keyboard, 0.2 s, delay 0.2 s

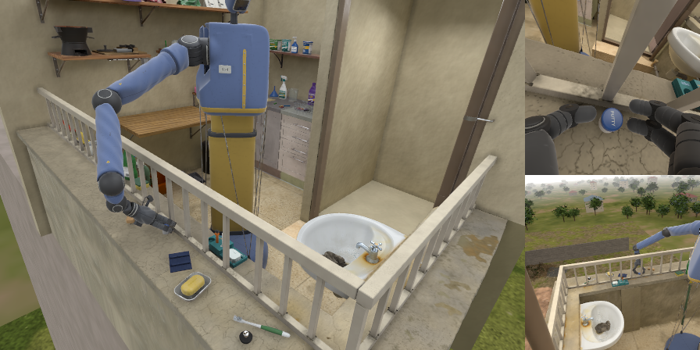R -383 842 1173, 58 69 43, 74 -22 -64, 46, tips 0 -35 159, 15 34 160, -15 33 160. Base. Camera 1693, 2 43 90, 100 -5 0

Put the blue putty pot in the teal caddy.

> x1
